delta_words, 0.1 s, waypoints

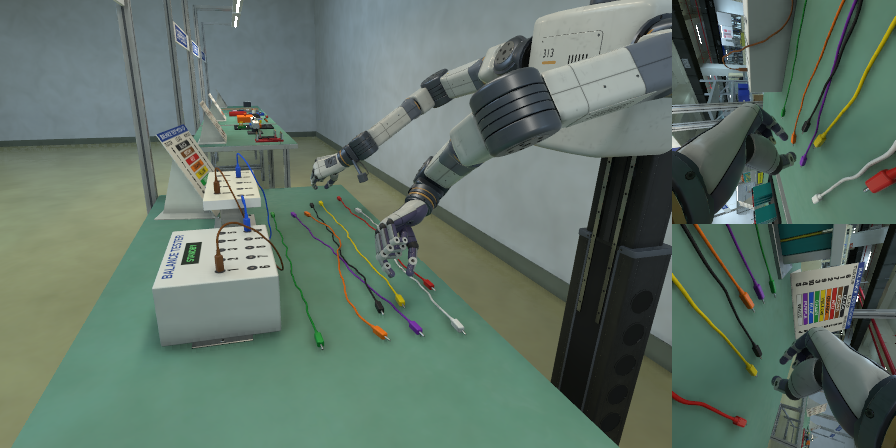R -51 348 1408, -20 73 66, -96 -2 -27, 11, tips 15 28 124, 15 65 126, 7 44 74, -10 40 66, -21 40 59. L 122 350 744, 9 73 -68, 99 2 15, 11, tips 15 -28 125, 15 -65 126, 7 -44 74, -10 -41 66, -21 -39 60. Camera 421, 0 33 95, 100 0 0

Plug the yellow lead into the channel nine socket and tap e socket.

R right 2 down 24 away 4 tipaway 3 ccw 1 close 1t500500500i500500500m500500500r500500500l500500499 L right 4 down 24 near 2 tipnear 2 cw 1 tipright 1 close 1t501500499i500500500m500500499r500500498l500500500
